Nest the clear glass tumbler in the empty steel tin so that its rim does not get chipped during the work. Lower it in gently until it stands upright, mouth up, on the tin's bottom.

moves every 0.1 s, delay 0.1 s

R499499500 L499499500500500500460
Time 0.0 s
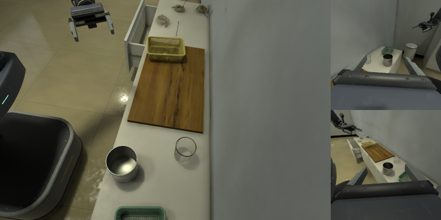C555 R419599257565528570576484436110e358509229 L447602392538515409407508463110e395522431

L506502493501498502460
L516507482504494504460
L527511471506490506460
L533514466507487508460
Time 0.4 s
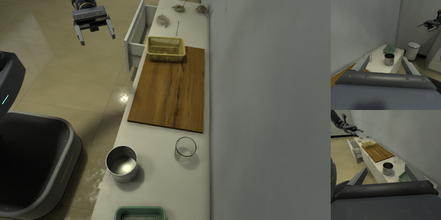C555 R419599257565528570576484436110e358508230 L453604387542520412409506458086e396522430

L536517463508486509460
R499500500 L537517462508486510471
L537518463508486510500
L537518464508485510500
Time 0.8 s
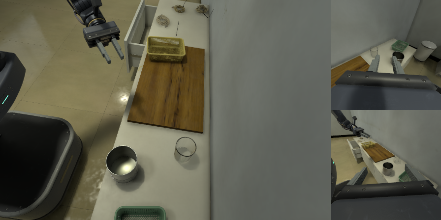C555 R419599257565528570576484436110e358508230 L470611371555535424419498441035e402521424

L537519464509485510500
L538520463509485510500
L537521465508486510500
L537522465508486510500
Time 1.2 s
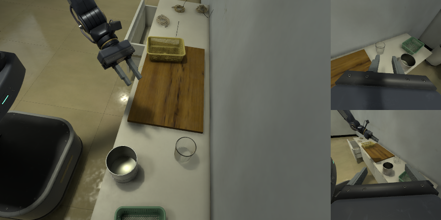C555 R419599257565528570576484436110e358508230 L486620356562552441434495425035e412523415

L536523467509485509500
L536523467509486509500
L537524468509486510500e519511420
L538527469508485510500e515518418
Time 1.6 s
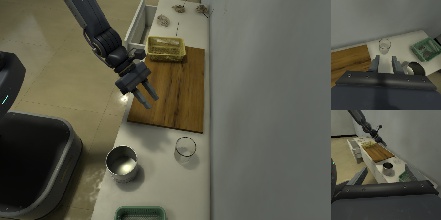C555 R419599257565528570576484436110e358508230 L503631343563567461451495413035e425526392

L537527471508486508500
L536529473508487507500
L536532475505491505500e519549473
L535533477e521556490
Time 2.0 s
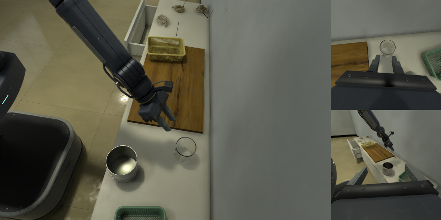C555 R419599257565528570576484436110e358508229 L519643330558579480468499405035e433538365

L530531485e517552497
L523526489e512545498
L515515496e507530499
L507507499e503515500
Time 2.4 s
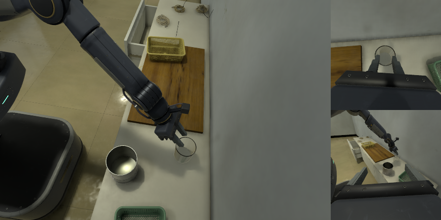C555 R419599257565528570576484436110e358508230 L530656324558579481470500405035e441559363

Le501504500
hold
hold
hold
